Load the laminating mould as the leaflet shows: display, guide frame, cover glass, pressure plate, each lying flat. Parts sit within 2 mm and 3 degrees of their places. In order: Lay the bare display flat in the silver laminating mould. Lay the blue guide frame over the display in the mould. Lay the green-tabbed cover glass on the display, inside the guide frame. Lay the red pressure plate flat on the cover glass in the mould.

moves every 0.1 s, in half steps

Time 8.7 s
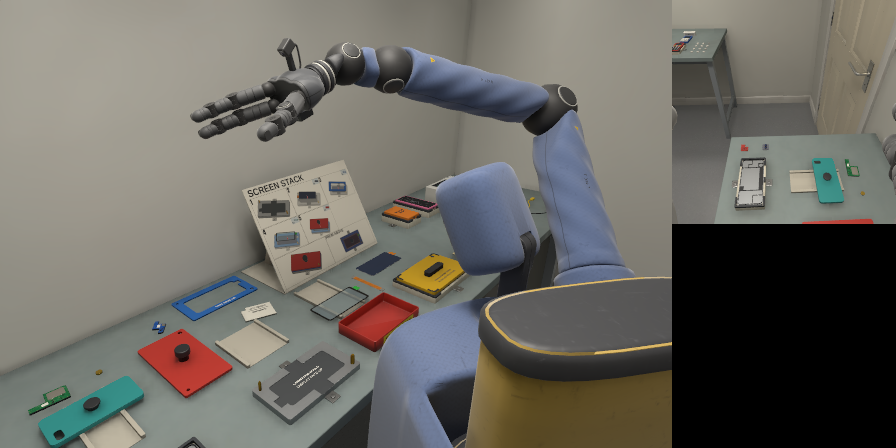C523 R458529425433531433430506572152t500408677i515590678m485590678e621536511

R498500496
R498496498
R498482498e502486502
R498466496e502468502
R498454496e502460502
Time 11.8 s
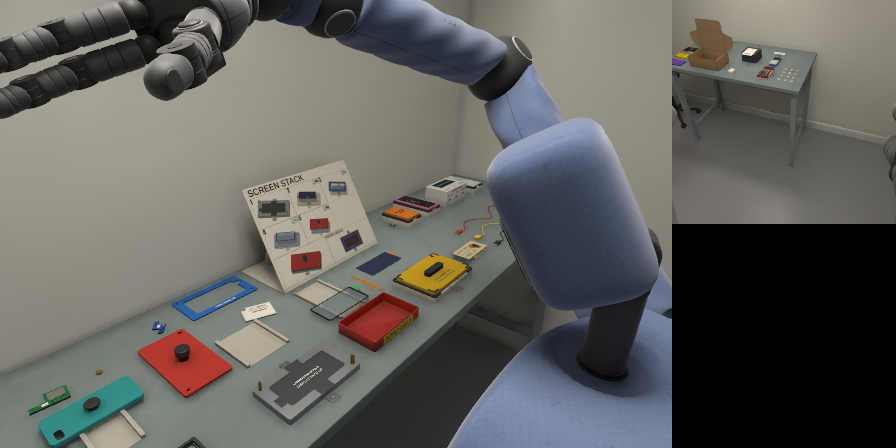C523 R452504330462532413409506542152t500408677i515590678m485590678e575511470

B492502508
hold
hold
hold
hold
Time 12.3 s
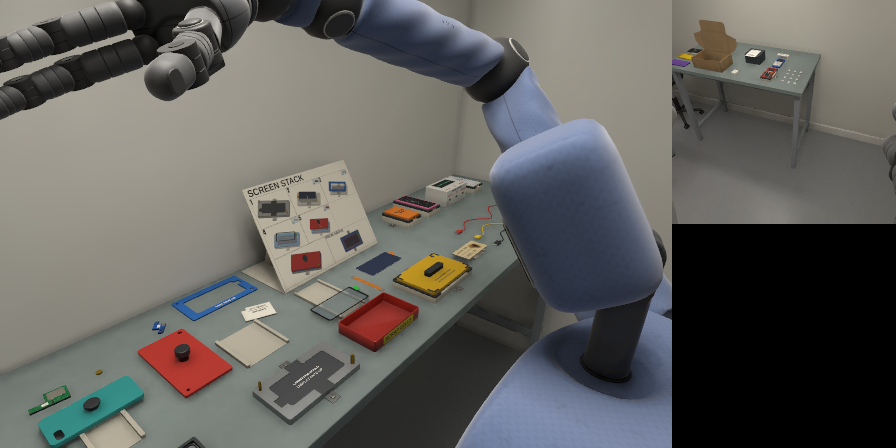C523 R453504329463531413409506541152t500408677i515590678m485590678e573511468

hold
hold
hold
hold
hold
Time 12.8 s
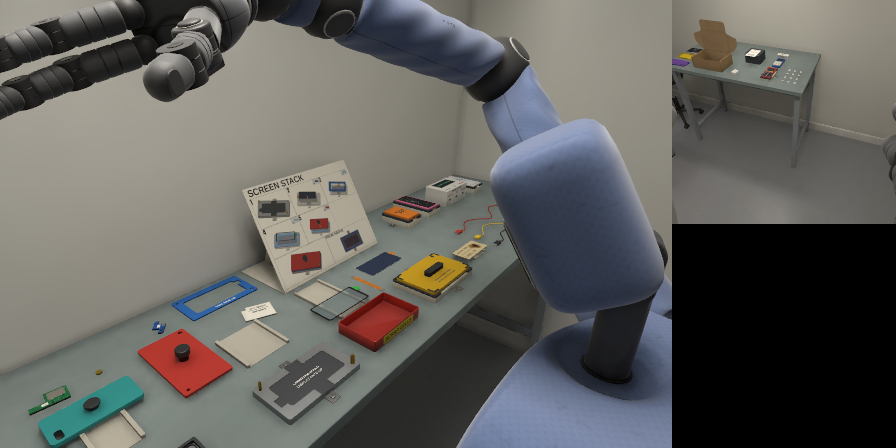C523 R453504329463531413409506541152t500408677i515590678m485590678e573511468

R505510512t500505500i500495500m500495500
R512522535500502496500t500512500i500488500m500488500
R520532560501504490500t500511500i500489500m500489500
R525542570501506484500t500510499i500490499m500490499
R528550582500512474500t500507499i500490499m500490499
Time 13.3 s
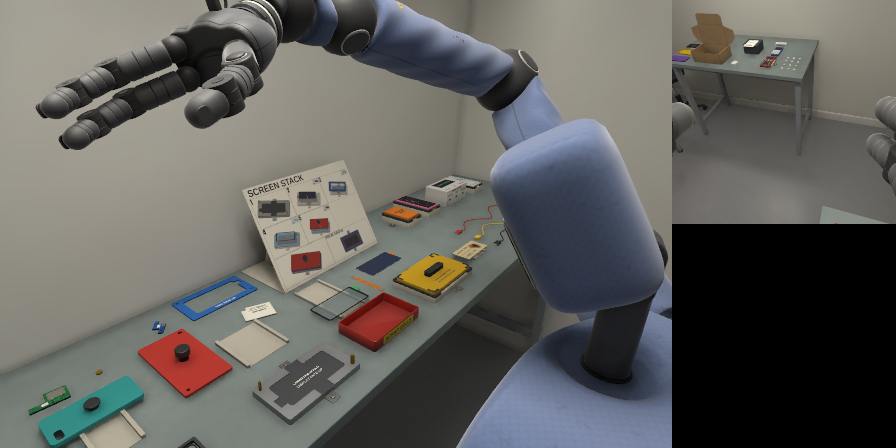C523 R458513344462534414412514545130t500422677i515575678m485575678e581516476

R532554588499520462500t500506500i500489500m500489500
R534556593497528452500t500506500i500488500m500488500
R532556590498536446500t500507500i500488500m500488500
R530552586494544441500t500508500i500488500m500488500e580500508
R529548578492548443500t500508500i500488500m500488500e576498503
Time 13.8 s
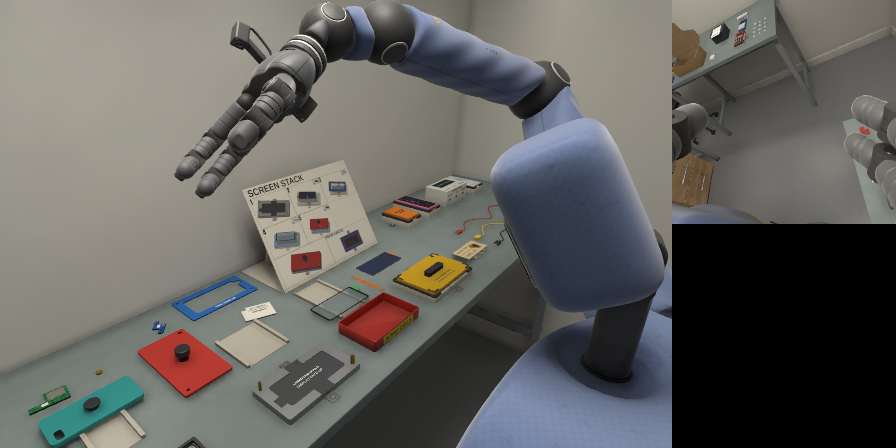C523 R467529370456549425448554566102t500433677i515557678m485557678e601522483

R527544572488550447500t500508500i500488500m500488500e570504503
R525544570486554449500t500509500i500488500m500488500
R523542572483556455500t500509500i500488500m500488500
R525544570481558459500t500510500i500495500m500495500
R527544570476560464500t500509500i500495500m500495500
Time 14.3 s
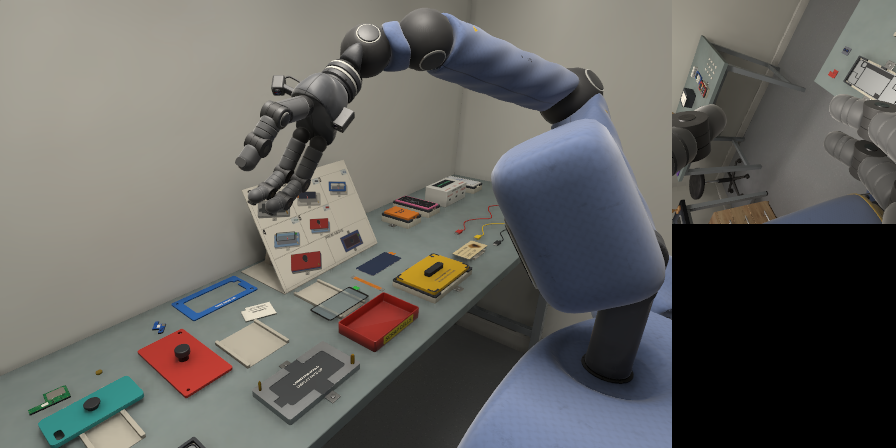C523 R474542391444559441513576564073t500447677i515543678m485543678e620525486

R527544570474562468500t500511500i500496500m500496500e576524507
R527546570472562472500t500512500e576528505
R527546570468562474500t500506499i500494499m500494499e574534507
R527546572464562477500t500502500i500499500m500499500
R525544572461560481500t500505499i500496499m500496499
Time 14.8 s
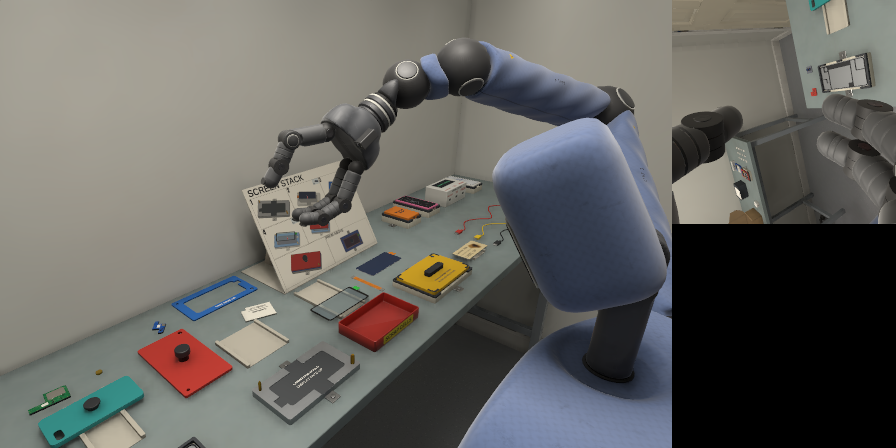C523 R482555413429558460558580514057t500458676i515537678m485537678e639535488

R525546572459560481500t500513498i500492499m500492499
R525546570457558481500t500502500i500501500m500501500e562544504
R525546568453556481500t500497501i500504501m500504501e560544502
R525544568453554483500e556546502
R525544570451552482500e552546502
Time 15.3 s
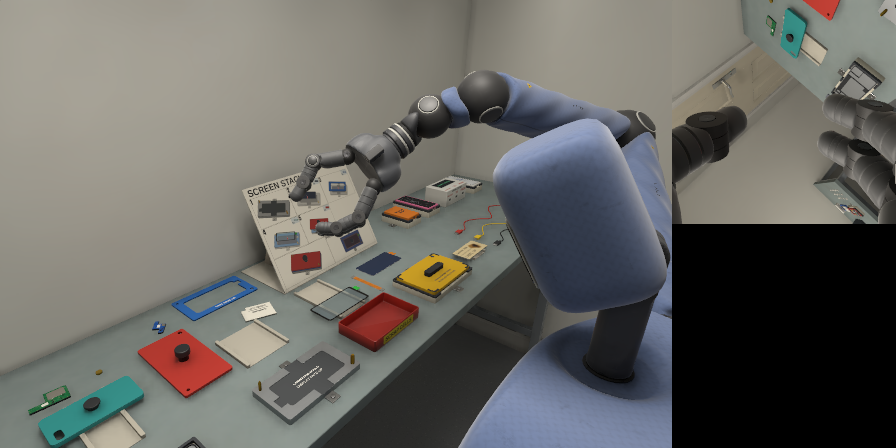C523 R489569434422557475560561448055t500460677i515538678m485538678e654547490

R523546570449554484500e550546502
R523544570449554486500e548546499
R525544570449552486500e546546497
R525546570449552486500e542544497
R523544566449552486500e536538497
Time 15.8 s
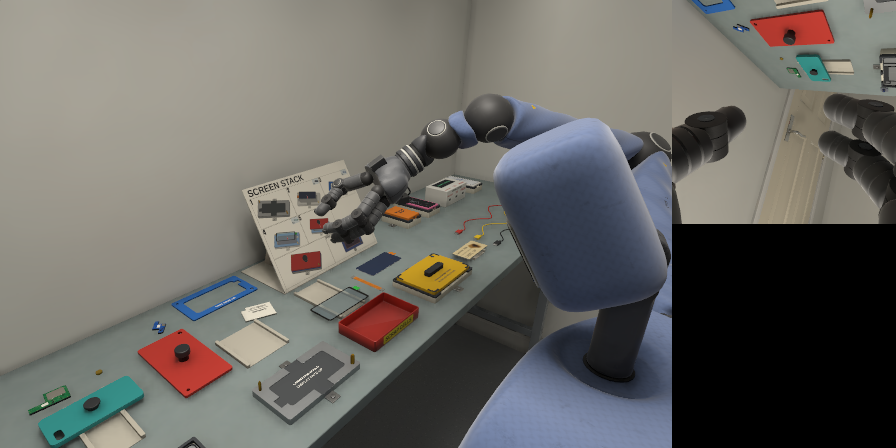C523 R496582454419558487527516405056t500460677i515538678m485538678e666559490

R521544568449552482500e528528498
R521542566447550480500e520520497
R521542566447550478500
R519540566450550476500
R518540563454550475500
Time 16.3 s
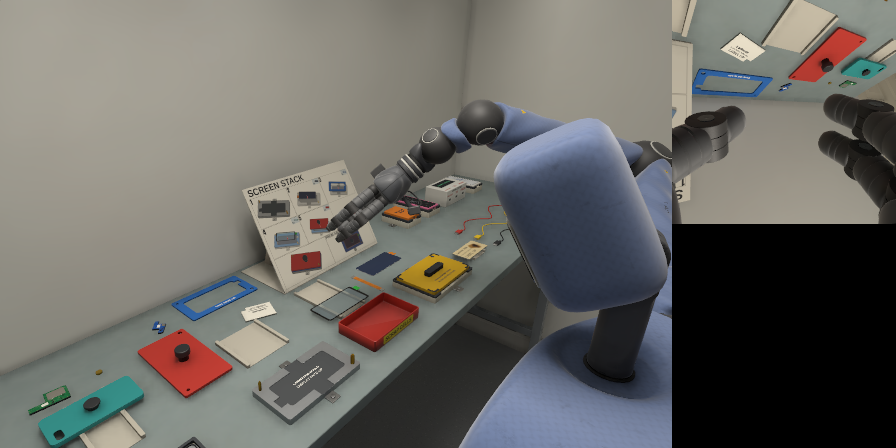C523 R502594474427568492478466409056t500460677i515538678m485538678e669564490

R518540561456552473500
R518538559456554471500e477486506
R518538559458556471500e471484508
R518538559462556471500e465484510
R518540559464558469500e459482511
